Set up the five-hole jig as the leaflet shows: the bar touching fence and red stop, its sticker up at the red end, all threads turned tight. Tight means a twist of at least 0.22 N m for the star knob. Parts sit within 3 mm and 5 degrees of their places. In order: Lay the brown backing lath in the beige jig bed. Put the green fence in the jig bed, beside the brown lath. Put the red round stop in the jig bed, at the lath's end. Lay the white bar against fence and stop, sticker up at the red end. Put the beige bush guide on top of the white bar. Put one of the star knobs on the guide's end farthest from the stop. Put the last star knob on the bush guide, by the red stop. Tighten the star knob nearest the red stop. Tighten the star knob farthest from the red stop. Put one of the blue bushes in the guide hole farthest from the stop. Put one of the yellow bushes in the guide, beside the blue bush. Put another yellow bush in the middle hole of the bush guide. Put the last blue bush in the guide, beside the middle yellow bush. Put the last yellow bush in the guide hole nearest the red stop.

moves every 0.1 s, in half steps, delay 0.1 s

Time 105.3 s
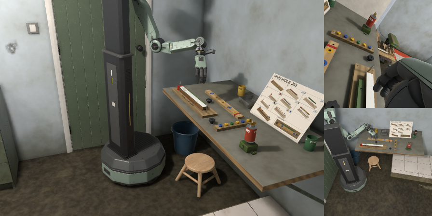C526 R573672723499600499499499400057t520518648i531594650m509594650r487549580e492630790

R530484499500448497500
R531486500502448499500
R531486500502446499500
R532486498500446497500
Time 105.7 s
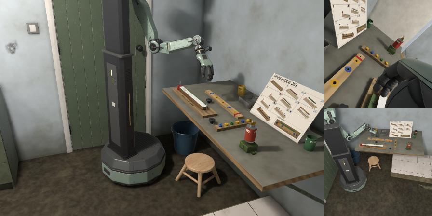C526 R580669723500600498539499408057t520518648i531594650m509594650r487549580e490631788

R532486498500446497500
R533486499502446499500
R533486499502446499500
R533486499500446497500
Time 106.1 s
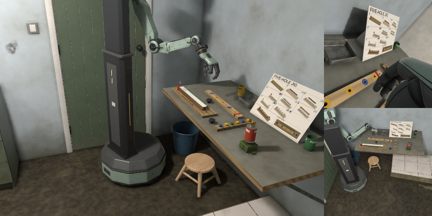C526 R587666723501600499573499432057t520518648i531594650m509594650r487549580e491630784

R533490499502446499500
R536488499502446499500
R537488498502446499500
R537492498502446499500
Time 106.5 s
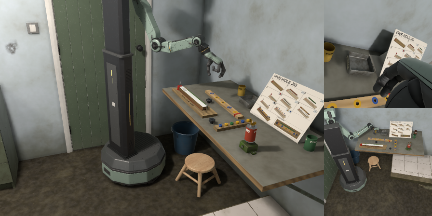C526 R596662723502600499596498472057t520518648i531594650m509594650r487549580e498624775

R538492500502446499500
R537494501502450499500
R533496499502456499500
R526500500500464500500
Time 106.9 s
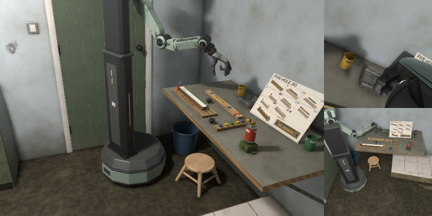C526 R605661723502600500599498512057t520518648i531594650m509594650r487549580e507614765

R520504499500472500500
R514512501502482499500
R510514500502490499500
R506510501500494500500
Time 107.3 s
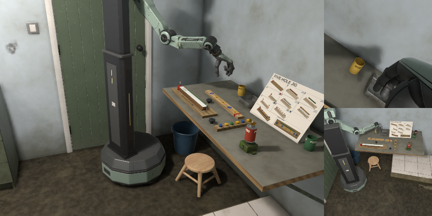C526 R609663723502600501595497530057t520518648i531594650m509594650r487549580e513607761

hold
R498502501
hold
hold
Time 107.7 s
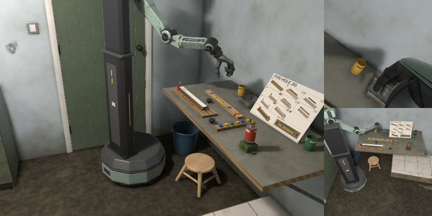C526 R609664722502600501595497532057t520518648i531594650m509594650r487549580e513606760

hold
R500502500
R500512500e500514500
R498526501e500530500
R498540501e498540501
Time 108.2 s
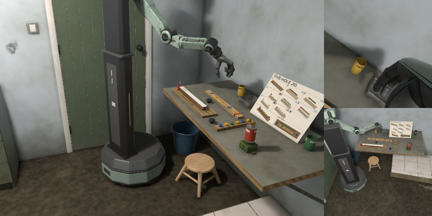C526 R609665722503600501595497532057t520518648i531594650m509594650r487549580e513607760

R500548500e500540500
R500550500e500540500
R500544500e500540500
R500538500e500540500
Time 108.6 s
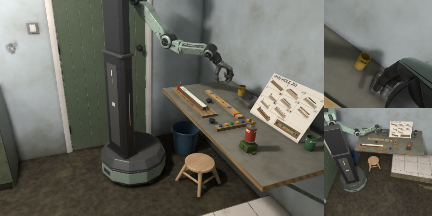C526 R609677722502600501595497532057t520518648i531594650m509594650r487549580e513618760

R500538500e500540500
R500538500e500540500
R500540500e500540500
R500538500e500540500
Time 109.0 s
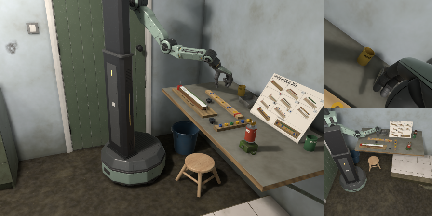C526 R609685722502600501595497532057t520518648i531594650m509594650r487549580e513627760

R500540500e500540500
R500538500e500542500
R498536501e498544501
R498530501e498542501
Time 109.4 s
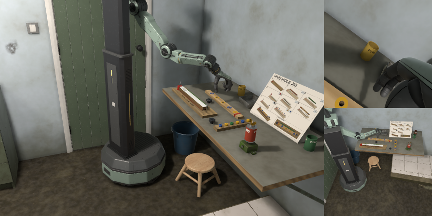C526 R609694722502600501595497532057t520518648i531594650m509594650r487549580e513637760

R500518500e500528500
hold
hold
hold
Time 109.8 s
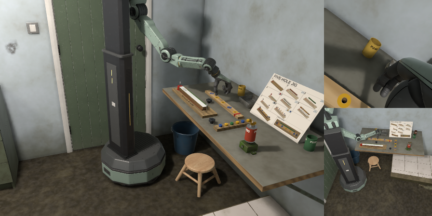C526 R609697722502600501595497532057t520518648i531594650m509594650r487549580e513640760

hold
R500514500
R500528500
R500538500
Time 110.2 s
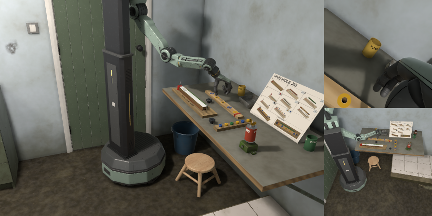C526 R609699722502600501595497532057t520518648i531594650m509594650r487549580e513640760

R500544500
R500542500
R500534500
R500526500
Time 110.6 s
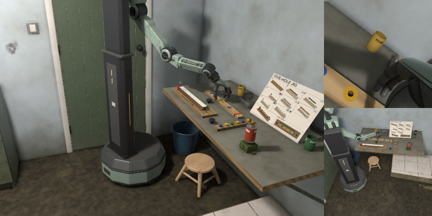C526 R609708722502600501595498532057t520518648i531594650m509594650r487549580e514639759

R500522500
R500514500
hold
hold
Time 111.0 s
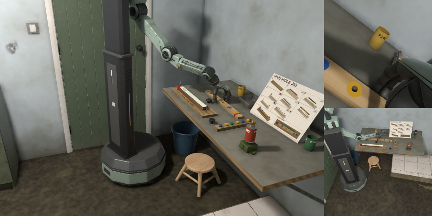C526 R609712722502600501595497532057t520518648i531594650m509594650r487549580e515638759

Rt500502500i500498500m500498500
Rt500505500i500495500m500495500
hold
Rt500504500i500495500m500495500
Rt500504500i500495500m500495500
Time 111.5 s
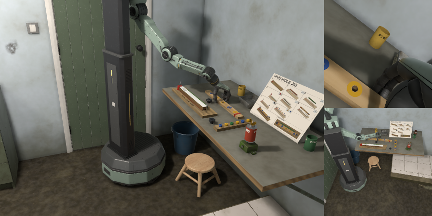C526 R609712722502600501595497532048t520522648i531589650m509589650r487549580e515638759

Ri500495500m500495500
Rt500503500i500495500m500495500
Rt500499500i500499500m500499500
Rt501512498i499495499m499495498r500500498
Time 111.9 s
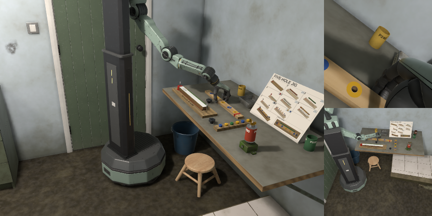C526 R609712722502600501595497532042t520524649i531585650m509585650r487549580e515638759

Rt502525494i499490497m499490496r500500496
Rt503533491i498485496m499486495
Rr500500496
Rt503532491i498484496m499484495r500500497
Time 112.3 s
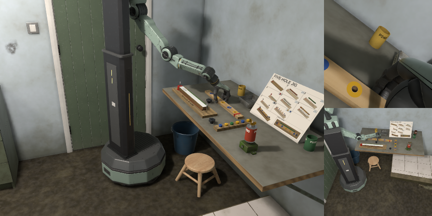C526 R609712722502600501595497532038t520527648i530584650m508584649r487549575e515638759

Rr500500497
Rr500501497
R500498500r500501497
R500492500e497494503
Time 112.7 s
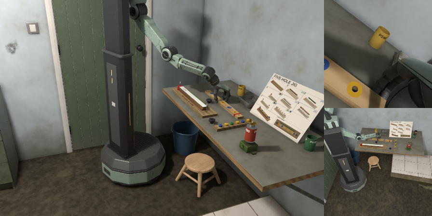C526 R609712722502600501595497532038t520527648i530584650m507584650r487549572e515638759

R500480500r500501497e497482503
R500464500e497470503
R497452500e497466503
R497448500t502532490m500485494r500501499e495466504
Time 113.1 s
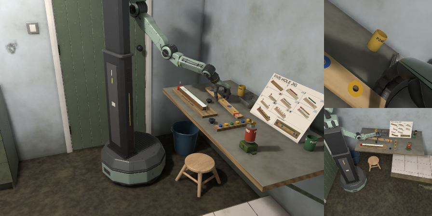C526 R609707722502600501595497532038t520527648i530584650m507584650r487551568e515634759

R500454500e498464504
R503462500e501462502
R502464499e501464502
R500466500e500466503
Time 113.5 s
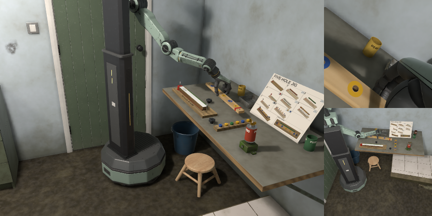C526 R609697722502600501595497532038t520527648i530584650m508584650r487551568e514624759

R498462501e498466504
R498460501e498464504
R500460500497502500500e500464503
R500460500e500460503
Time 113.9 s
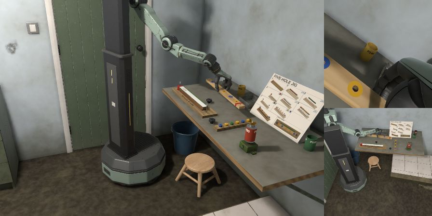C526 R609689722502600501595497532038t519527648i530584650m508584650r487551568e514618759

R500456500500500500500e500456500
R500456500e502456499
R500462500e502458499
R498476501e502464499
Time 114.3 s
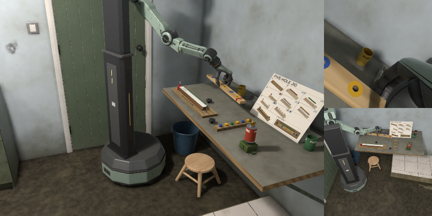C526 R609680722502600501595498531038t519527648i530584650m508584650r487551568e514609759

R498490501
hold
hold
hold
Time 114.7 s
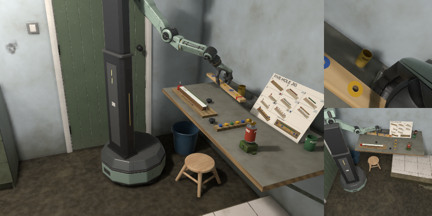C526 R609679722502600501595498531038t519527648i530584650m508584650r487551568e515604759

hold
R496496498500504500500
R493494498500510500500
R489494499499518498500
R485494497499524498500
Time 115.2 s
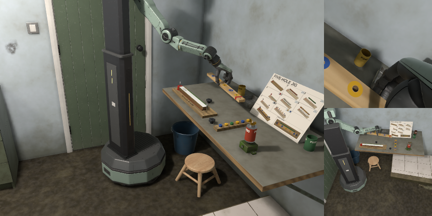C526 R609678722502600501596498528038t519527648i530584650m508584650r487551568e513606760

R482496497500528500500
R481494495500532500500
R479494496500536500500
R481496495498536501500
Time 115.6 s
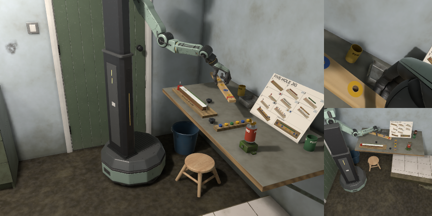C526 R604677721503600501600497503038t519527648i530584650m508584650r487551568e504617768

R481496495498536501500
R481496495500536500500
R481496495500534500500
R481496495500534500500
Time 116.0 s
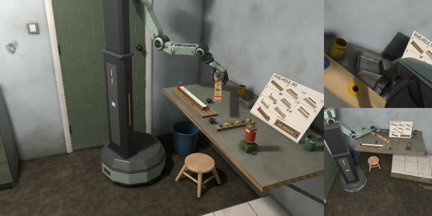C526 R601677720503600500598498479038t519527648i530584650m508584650r487551568e500622773

R481496495500536500500
R482496497500536500500
R480496498500536503500
R482496497500536503500
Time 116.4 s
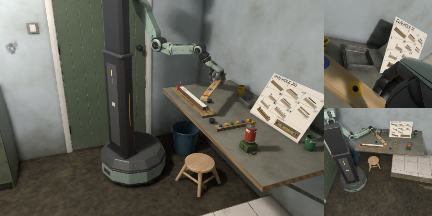C526 R596676719503600500586498450038t519527648i530584650m508584650r487551568e495626779

R482498497500534500500
R482496497500534500500
R482496497498536501500
R483498498498536501500
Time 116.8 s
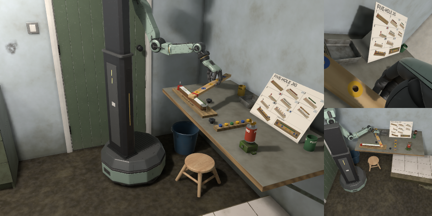C526 R592676718503600500572498431038t519527648i530584650m508584650r487551568e493628782

R483498498500536500500
R482496497500536500500
R482496497500534500500
R482498497500534500500
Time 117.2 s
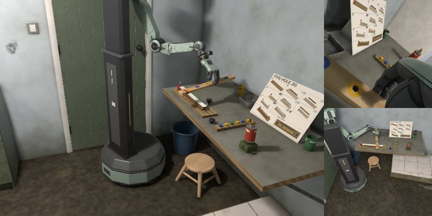C526 R588676717503600499547498412038t519527648i530584650m508584650r487551568e493628785

R482498499500536503500
R483496498500534503500
R490496498498520501500
R497498500
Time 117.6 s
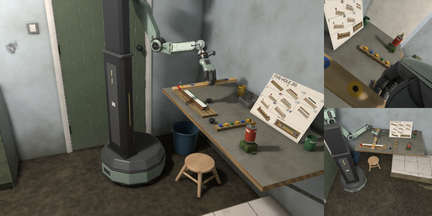C526 R584676716503600499525498403038t519527648i530584650m508584650r487551568e495628785

hold
hold
hold
hold
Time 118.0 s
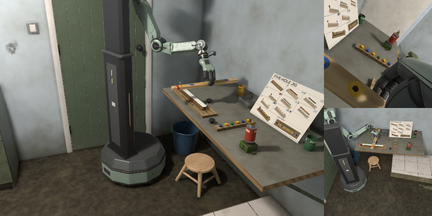C526 R584676716503600498523498403038t519527648i530584650m508584650r487551568e495628785

R500498503501500502500
R500498503
hold
hold
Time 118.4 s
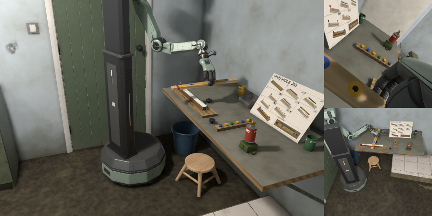C526 R584676717502600499523498403038t519527648i530584650m508584650r487551568e495628785

R492498499500516500500
R483498498500532500500
R482498499500536500500
R482498499500536500500
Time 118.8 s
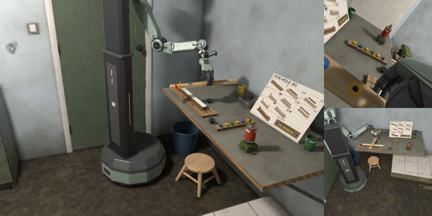C526 R581676716503600499504498400038t519527648i530584650m508584650r487551568e497627786

R480498498498536501500
R480498498498536501500
R480498501500534500500
R480498501500534500500
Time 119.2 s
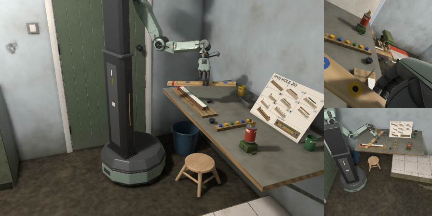C526 R577676716503600497477498403038t519527648i530584650m508584650r487551568e500625785

R480500498500536503500
R480500498500536503500
R479500499500536500500
R477498498500536500500
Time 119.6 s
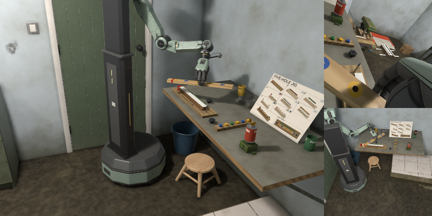C526 R573676716502600496454497411038t519527648i530584650m508584650r487551568e504623784

R476500499500536503500
R479500499500536503500
R479502499501534502500
R479502499500534500500
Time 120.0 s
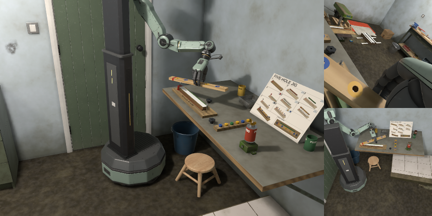C526 R568677716500600495431497427038t519527648i530584650m508584650r487551568e508620781

R477504500500536500500
R476504502501536502500
R477504500501532502500
R479506499501528502500
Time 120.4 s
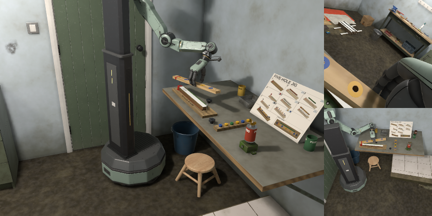C526 R563678716499600495414497448038t519527648i530584650m508584650r487551568e511617778

R484506500500524500500
R488506502500520500500
R493514501501510502500
R496522498501504502500
